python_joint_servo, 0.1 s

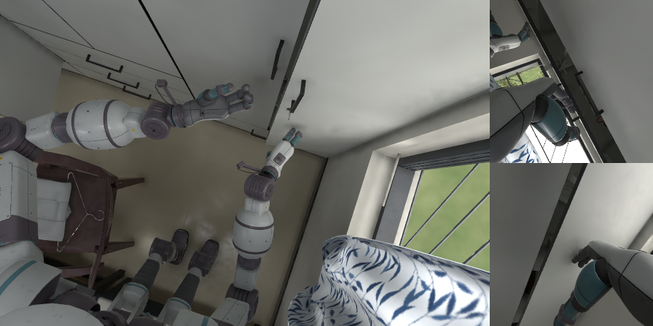R joints 20 13 -7 113 -17 -59 43, 693 -268 804, 40 -2 -92, 83 -42 37, 119, tips 21 -14 152, 30 130 153, 6 130 154. L joints 80 41 -71 115 -71 -8 -36, 707 -89 1267, 34 -54 77, -28 72 63, 32, tips 22 -32 153, 30 -84 154, 6 -85 154. Torso joints 499. Camera 473 -197 2051, 8 3 -100, 33 -94 -1
right.servo_j([0.348, 0.219, -0.116, 1.979, -0.292, -1.032, 0.749])
right.gripper.move(0.119)
right.move_thumb(0.021, -0.014, 0.152)
right.move_index(0.030, 0.130, 0.153)
right.move_middle(0.006, 0.130, 0.154)
left.servo_j([1.399, 0.720, -1.233, 2.007, -1.231, -0.141, -0.629])
left.gripper.move(0.032)
left.move_thumb(0.022, -0.032, 0.153)
left.move_index(0.030, -0.084, 0.154)
left.move_middle(0.006, -0.085, 0.154)
torso.move(0.499)

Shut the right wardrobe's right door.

right.servo_j([0.397, 0.214, -0.141, 1.912, -0.322, -0.990, 0.791])
right.move_index(0.031, 0.132, 0.152)
right.move_middle(0.006, 0.130, 0.155)
left.servo_j([1.369, 0.686, -1.246, 2.015, -1.112, -0.241, -0.573])
left.gripper.move(0.033)
left.move_thumb(0.022, -0.031, 0.153)
left.move_index(0.030, -0.085, 0.154)
